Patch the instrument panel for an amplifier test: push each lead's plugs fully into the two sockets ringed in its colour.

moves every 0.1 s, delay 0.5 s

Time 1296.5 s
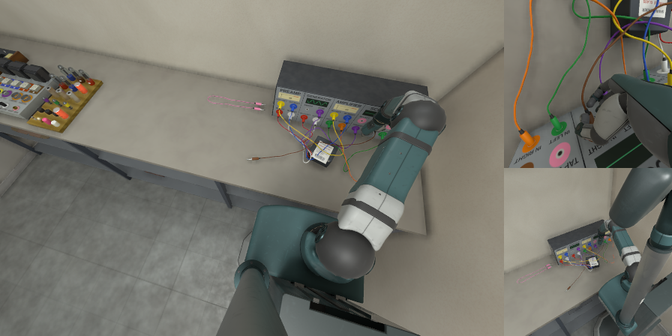C566 R658701387572564525432573507007t518531607i518562608m507544570e599592317

Ri501495500
Ri500497500
Rt500503498i500498498
Rt500508497i500496496m500500497
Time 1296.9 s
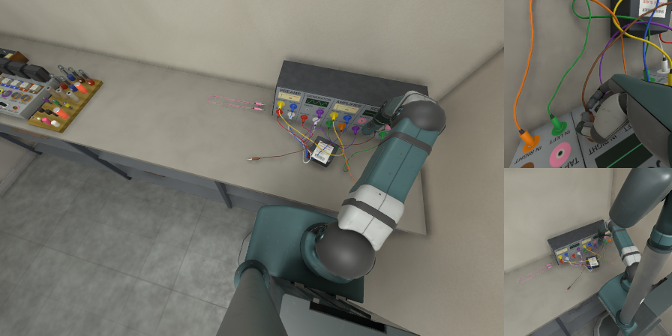C566 R658701387572564525432573507002t518535607i518558608m507544574e599592317

Rt500506498i501497497
R501500502t500505498i501496498m500500497
R502500505m500500497
R502500508t500505498i501495498m500500497
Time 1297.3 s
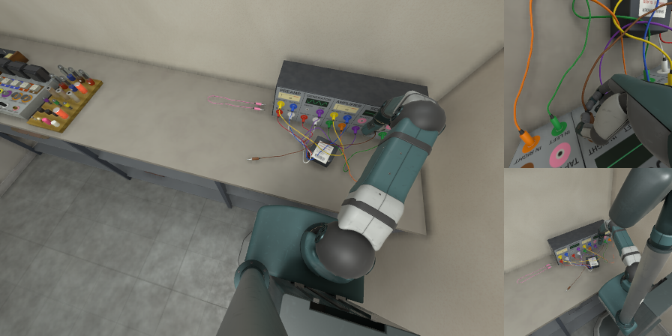C566 R658701387572564525432573507002t518533606i519554608m507544574e599592317

R503500509t500506498i501493497m500500497
R504499510t499507497i501492496m500500497
R504499511t499509496i501491495m500500497
R504499511t499510496i502490495m500500497
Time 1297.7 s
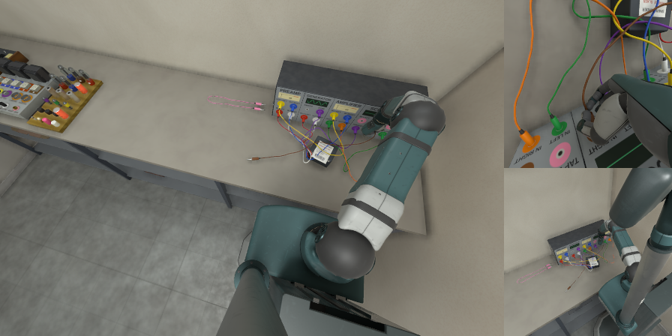C566 R658701388572564525432573507000t519536605i519554607m507544570e599593318

R504499511t499511495i502489494m500500497
R503499510501500499500m500501498
Rt499511495m500501498
hold
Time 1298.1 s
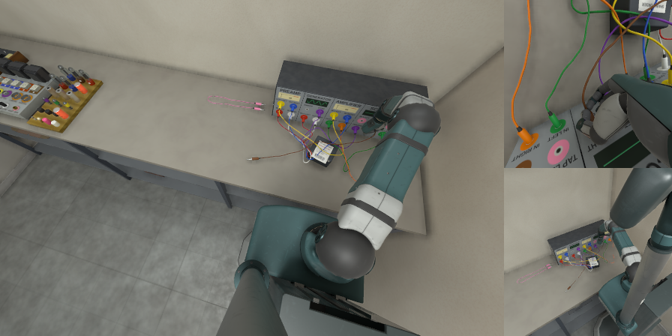C566 R659701390572565525432573507000t520537605i519554607m507544566e599596318

hold
R502499506t498510495
R501499503t498504499i500497498m500499504
R501499501t497495502i499507500m500499509
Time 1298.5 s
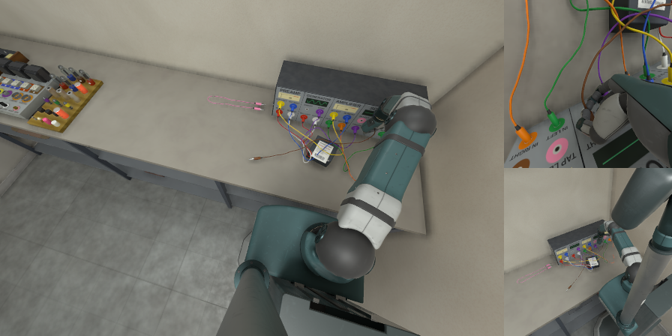C566 R659701392572565525432573507000t521537605i520553607m507545563e599598320

R500499500t497491503i499513501m499501508
R499499499t496490502i498513501m499500506
R498498498t496490502i498508501m500499504
R494494496t497495500i498502500m500499503
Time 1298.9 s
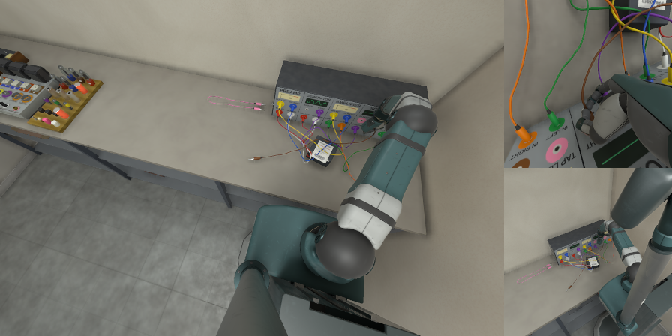C566 R659701391572564526432573508000t521537605i520553607m507545563e599597319

R490491493t499500499
R492492495t501502499
R497497498
hold
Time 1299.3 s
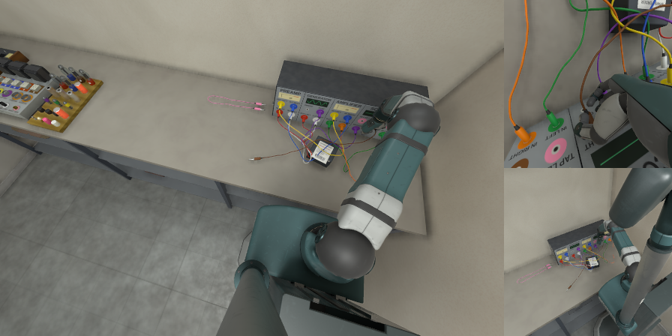C566 R658701390572564526432573508013t517527607i518566608m506544572e599595318

R500500501500499500500
R499500500
R499500500
hold
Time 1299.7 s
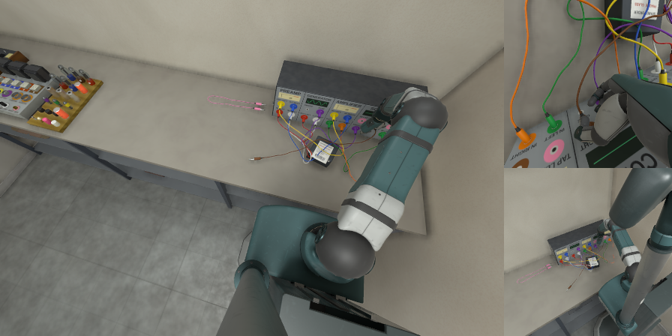C566 R656698388572564526432573508013t517527606i517567608m506544574e598590317

hold
R497494496
R493488491
R492482486500501500500
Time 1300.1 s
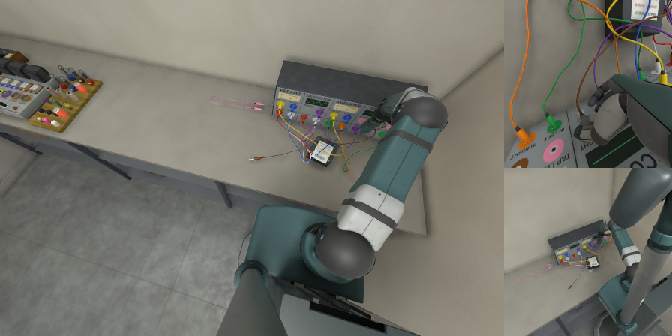C566 R656698388572564526432573507013t518528606i517567608m506544574e598590317

R493479483500502501500
R494475480501506501500
R493472478503511502500
R492470478504515503500
R490471478505517504500
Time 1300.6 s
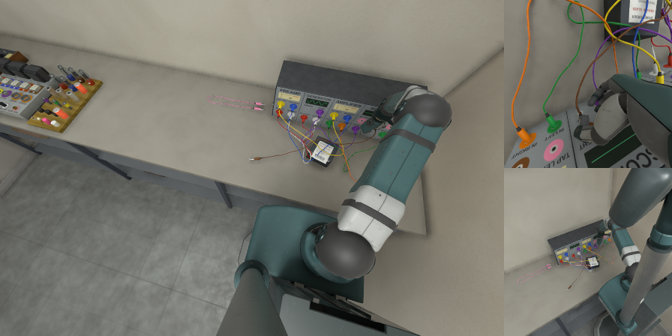C566 R654696387572564526432573507013t518528606i517567608m506544574e597586316

R481474481506518504500
R471479485506518505500
R460492497507517506500
R453506508508515506500
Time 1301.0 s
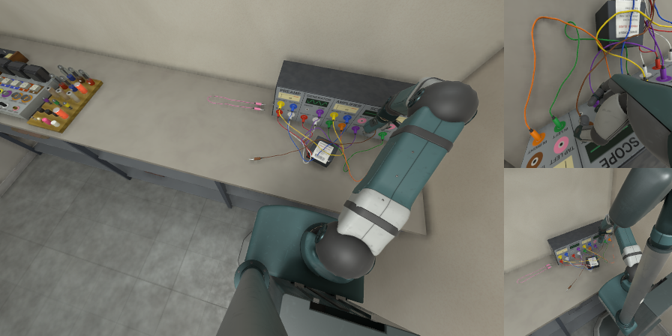C566 R651684377574565520432572517013t518528606i517567608m506544574e593569309

R452516516508514507500
R453519519508514507500
R452520519508514508500
R451520519508514509500
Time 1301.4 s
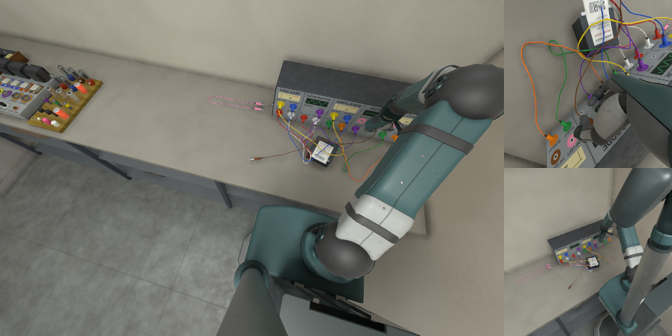C566 R643675370573567509435566538013t518528606i517567608m506544574e588559304

R451520519507514509500
R452519519507514510500
R451519516508514510500
R450519512508514511500
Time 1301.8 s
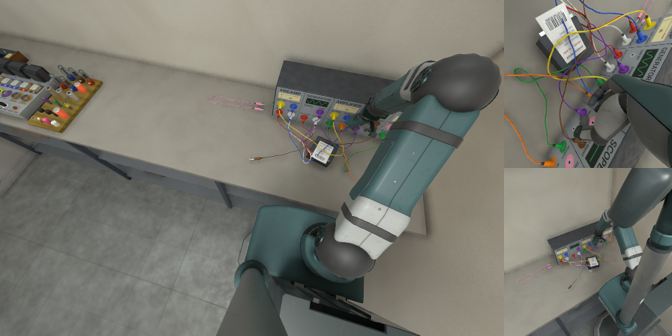C566 R621681376567574501441553561013t518528606i517567608m506544574e579559309

R450519506507514511500
R450519500507514512500
R451518493506514512500
R452517488506513512500
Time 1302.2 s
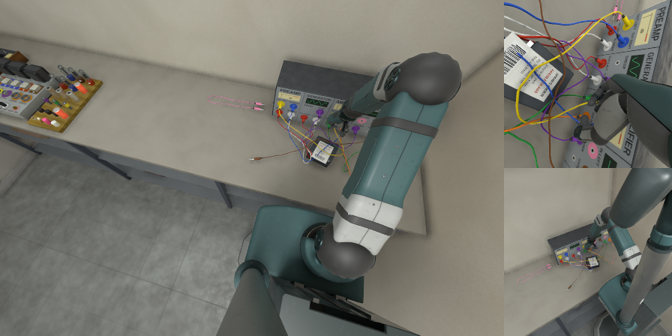C566 R604689382557582496448540575013t518528606i517567608m506544574e574563314

R453516484506513512500
R454516482505513513500
R454516481504513514500
R454516480504513514500
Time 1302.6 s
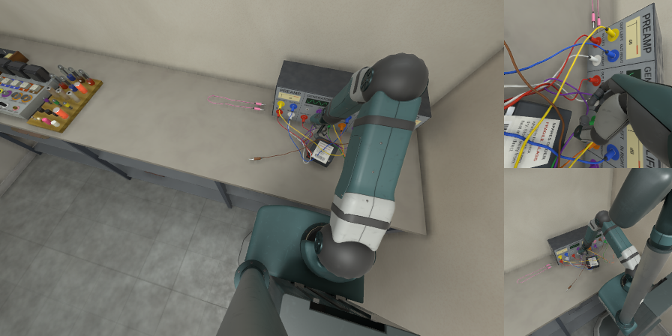C566 R583697385543590495460524588013t518528606i517567608m506544574e566566319

R454516481504512514500
R454516481504511515500
R453517480503511516500
R453517480502511516500
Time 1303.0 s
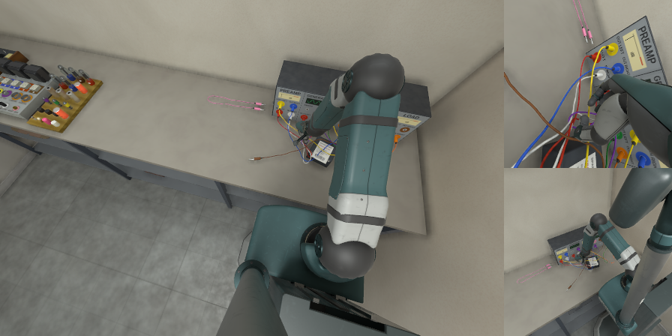C566 R563704379525597496475511596013t518528606i517567608m506544574e558568321

R453517480501510516500
R454517480501509516500
R458516482501508515500
R465513485500507513500
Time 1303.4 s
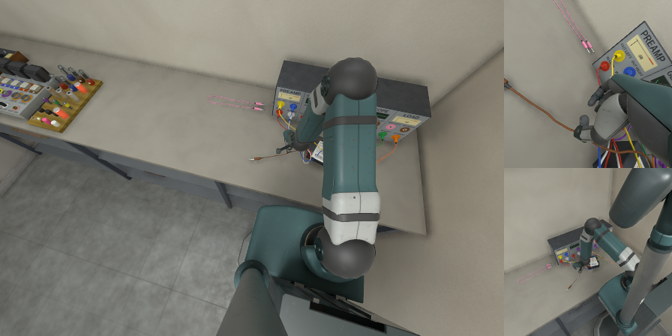C566 R544711371504600499491501600013t518528606i517567608m506544574e549572324

R479508491500504508500
R491503496
hold
hold
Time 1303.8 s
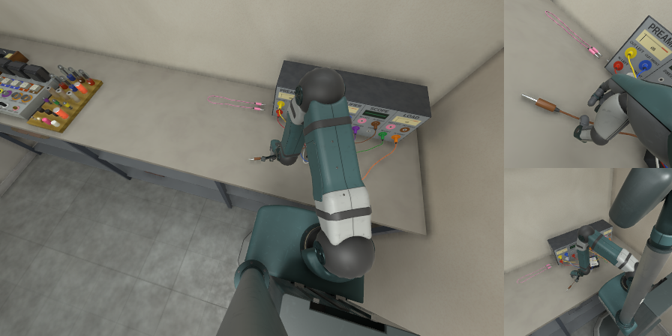C566 R524718362481598502506499600013t518528606i517567608m506544574e537580326

R493504506500498499500
R488509511500496498500
R490512510500496498500
R495513505
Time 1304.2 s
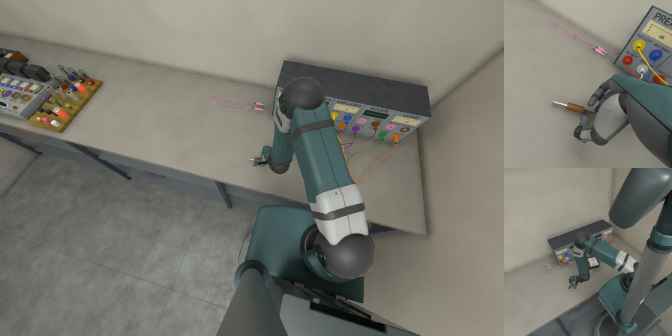C566 R514722358469595504512500599013t518528606i517567608m506544574e530585327

R499511501
R500508500
R500505500
hold
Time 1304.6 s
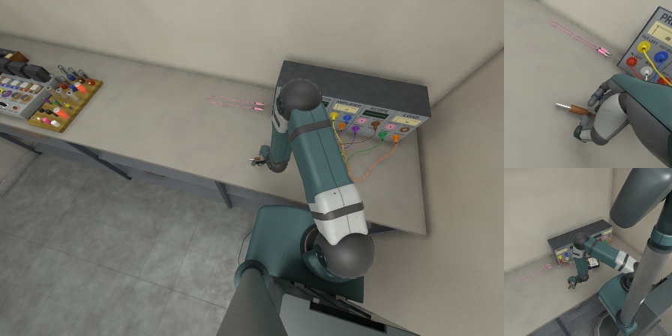C566 R511724361470595503509500600013t518528606i517567608m506544574e529587327

hold
hold
Rt500504500i501495500
hold
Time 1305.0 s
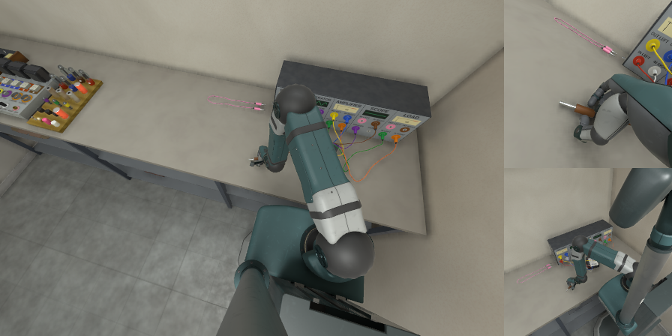C566 R510729362471596502508500600013t518528606i517567608m506544574e528592328

Ri501495500
Rt500502500i500495500
Rt500502500i500495500
Rt500499500i500495500
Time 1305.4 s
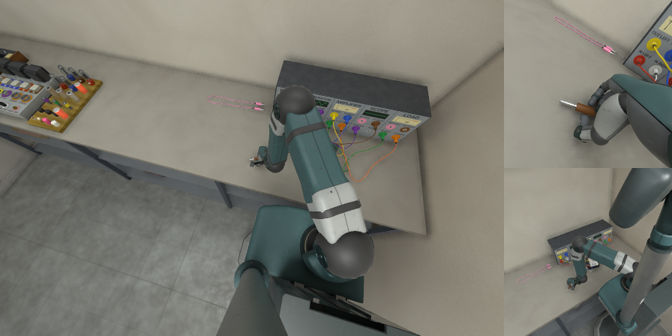C566 R510729362471596503508500600013t518528606i517567608m506544574e528592328

Rt500503498i501496498m500500499
R500501499t501510495i502491494m500500497
Rt502516491i503487490
R500500500i503487492m500500497
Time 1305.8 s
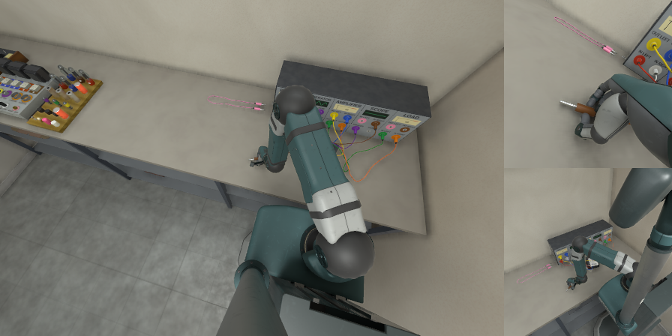C566 R510729362471596503508500600006t518532606i518561608m506544574e528592328

Rt502516492i503486493m500500497
Rm500500497
Rm500500497
Ri503485492m500500497
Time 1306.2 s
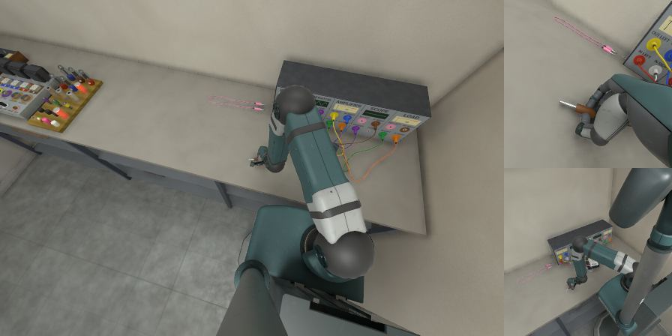C566 R510729362471596502508500600004t518532606i519558607m506544573e528592328

hold
R500497500m500500497
R500491500
R500485500
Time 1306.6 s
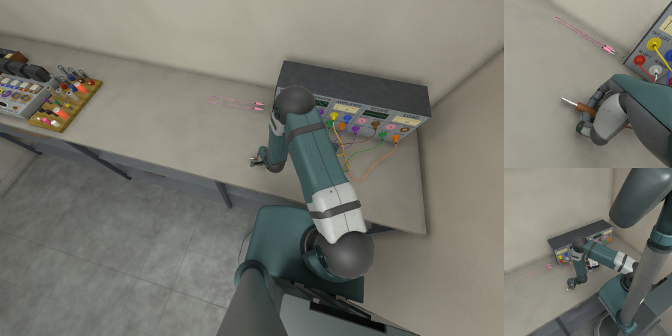C566 R510729362471596503508500600002t519534606i518557607m506544568e528592328

R500479500m500501498
R502474501500501500500
R504469503499503501500
R507464505499504502500
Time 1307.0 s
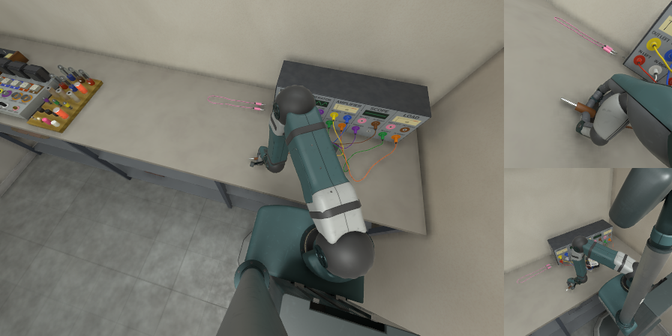C566 R510729362471596503508500600002t519534606i519557607m506544566e528592328

R510459508499506502500
R513456509499507503500
R514454510499508503500
R516454511499508503500
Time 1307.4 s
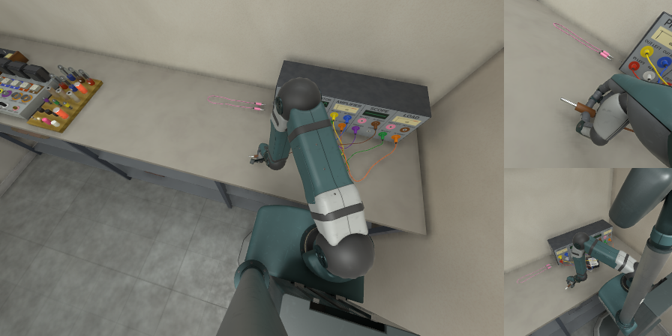C566 R511719362470595503509500600002t519534606i519557607m506545563e530580324

R518455511499508503500
R520456509499509503500
R523457509499509503500
R526459508499510503500
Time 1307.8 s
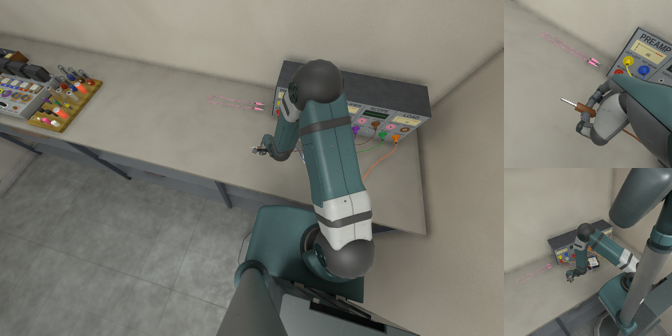C566 R514704365468595504516501599002t519534606i519557607m506545563e534568319

R528461507500510503500
R531462506500511503500
R533463505499511503500
R534464504499511503500
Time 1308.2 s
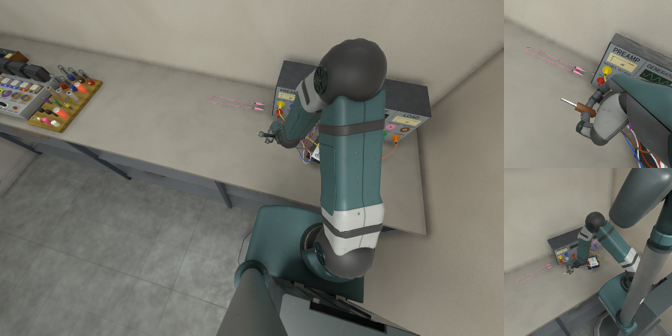C566 R522682370463593508530504595002t519534606i519557607m506545563e543550305

R535465504500512503500
R536466504500512503500
R537465504500512503500
R530472503500509502500
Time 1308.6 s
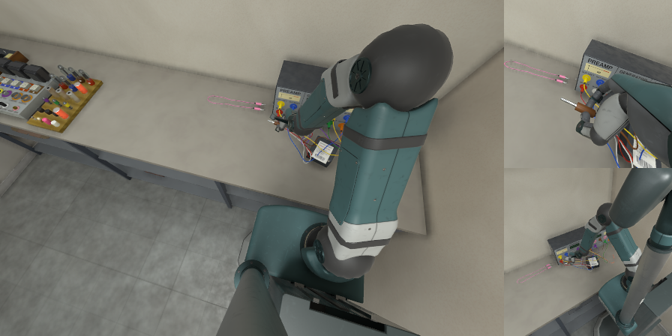C566 R532668373461591513542506591002t519534606i519557607m506545563e548542296

R517485502500505501500
R506496501
hold
hold
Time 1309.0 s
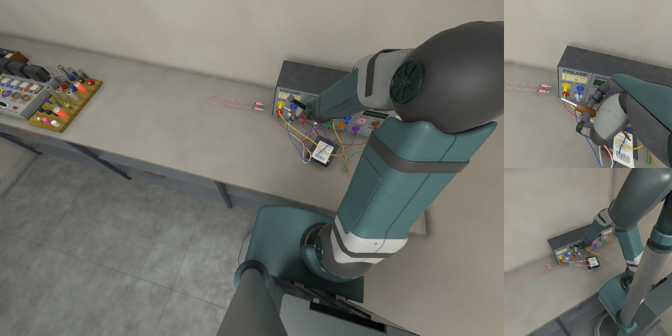C566 R546652375459589519557509582002t519534606i519557607m506545563e553536284

hold
R519490498498505501500
R538479497497511502500
R548474495497514503500
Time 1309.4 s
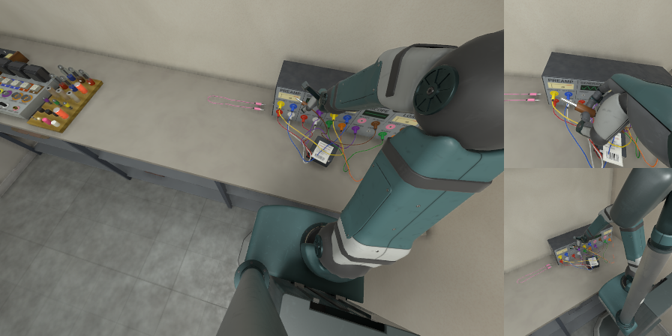C566 R554645376459588523564510577002t519534606i519557607m506545563e554533279

R549474495497514503500
R548475496496513503500
R549475496496513503500
R551478493496514503500
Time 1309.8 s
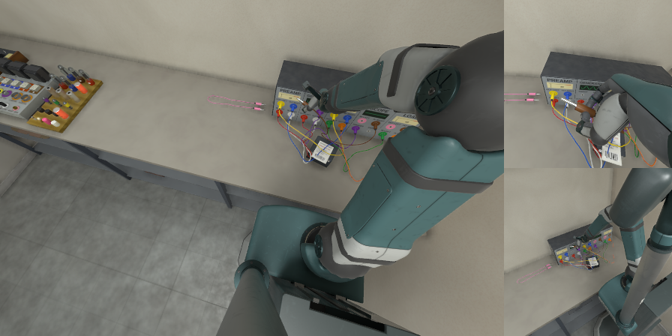C566 R557644375459589523565511575002t519534606i519557607m506545563e555533277

R553483491497514503500
R554489490497514503500
R554495489497514503500
R554501487497514503500
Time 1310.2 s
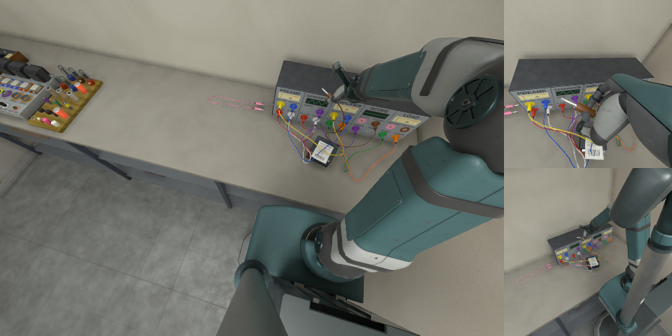C566 R576633374460588526578518560002t519534606i519557608m506545563e558531271

R554505485497514503500
R554508484497514503500
R554509484498514503500
R553509484498514503500
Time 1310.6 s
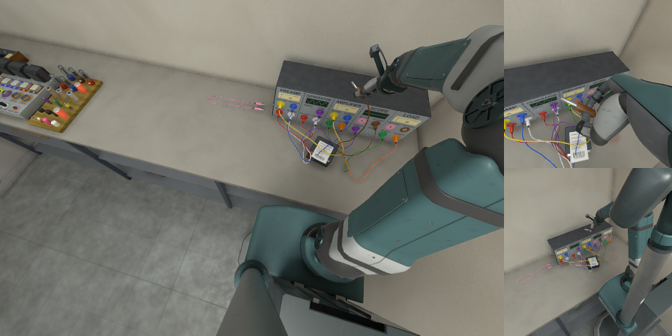C566 R597625371462587530588524542002t519534606i519557608m506545563e561531270

R553509484498514504500
R553511484498513504500
R552514485498512503500
R549520486498511503500
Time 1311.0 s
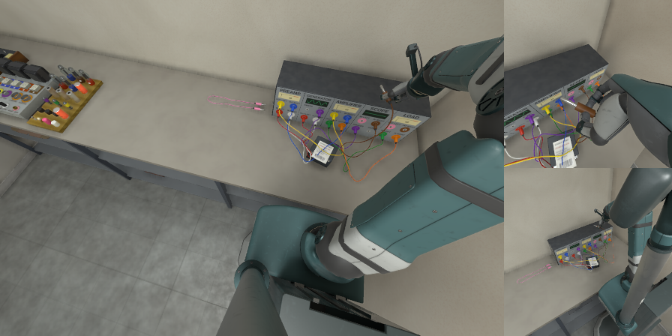C566 R619626366464587534593530522002t519534606i519557608m506545563e568533273

R546526488498511504500
R543532491498510504500
R539538492499509503500
R535542494499508503500
